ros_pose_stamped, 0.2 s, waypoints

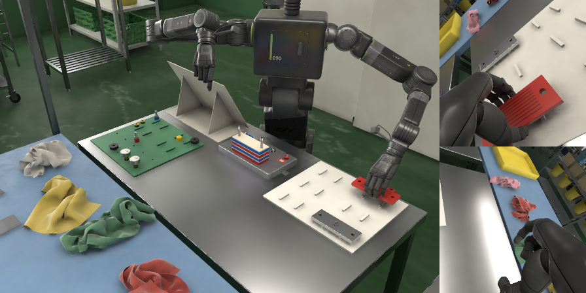R 397 -238 383, 0 0 -100, 98 17 0, 41, tips 15 8 118, 15 85 119, 7 44 74, -10 40 66, -22 39 59. L 446 368 55, 0 0 -100, -81 59 0, 49, tips 17 -15 125, 21 -80 126, 4 -79 125, -13 -79 122, -28 -73 109. Base. Camera 1723 125 968, -83 -21 -52, -23 97 -2
right_pose: {position: {x: 0.3974, y: -0.2376, z: 0.3827}, orientation: {x: 0.643, y: 0.766, z: 0.002, w: 0.001}}
right_gripper: {position: 0.0415}
right_thumb: {thumb_x: 0.0150, thumb_y: 0.0082, thumb_z: 0.1175}
right_index: {index_x: 0.0153, index_y: 0.0855, index_z: 0.1190}
right_middle: {middle_x: 0.0066, middle_y: 0.0438, middle_z: 0.0737}
right_ring: {ring_x: -0.0098, ring_y: 0.0404, ring_z: 0.0658}
right_little: {little_x: -0.0216, little_y: 0.0390, little_z: 0.0595}
left_pose: {position: {x: 0.4460, y: 0.3679, z: 0.0549}, orientation: {x: 0.454, y: -0.891, z: 0.000, w: 0.000}}
left_gripper: {position: 0.0494}
left_thumb: {thumb_x: 0.0170, thumb_y: -0.0150, thumb_z: 0.1245}
left_index: {index_x: 0.0208, index_y: -0.0795, index_z: 0.1255}
left_middle: {middle_x: 0.0041, middle_y: -0.0792, middle_z: 0.1255}
left_ring: {ring_x: -0.0127, ring_y: -0.0787, ring_z: 0.1219}
left_little: {little_x: -0.0278, little_y: -0.0733, little_z: 0.1094}
base: {forward: 0.0000, left: 0.0000, turn_left: 0.000}

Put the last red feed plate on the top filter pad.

right_pose: {position: {x: 0.3972, y: -0.2378, z: 0.3827}, orientation: {x: 0.643, y: 0.766, z: 0.002, w: 0.001}}
right_gripper: {position: 0.0412}
right_thumb: {thumb_x: 0.0149, thumb_y: 0.0080, thumb_z: 0.1175}
right_index: {index_x: 0.0156, index_y: 0.0851, index_z: 0.1189}
right_middle: {middle_x: 0.0066, middle_y: 0.0439, middle_z: 0.0738}
right_ring: {ring_x: -0.0098, ring_y: 0.0404, ring_z: 0.0659}
right_little: {little_x: -0.0205, little_y: 0.0388, little_z: 0.0592}
left_pose: {position: {x: 0.4466, y: 0.3686, z: 0.0791}, orientation: {x: 0.454, y: -0.891, z: 0.000, w: 0.000}}
left_gripper: {position: 0.0349}
left_thumb: {thumb_x: 0.0187, thumb_y: -0.0580, thumb_z: 0.1102}
left_index: {index_x: 0.0207, index_y: -0.0533, index_z: 0.1198}
left_middle: {middle_x: 0.0047, middle_y: -0.0632, middle_z: 0.1215}
left_ring: {ring_x: -0.0125, ring_y: -0.0728, ring_z: 0.1212}
left_little: {little_x: -0.0277, little_y: -0.0731, little_z: 0.1094}
base: {forward: 0.0001, left: 0.0001, turn_left: 0.000}
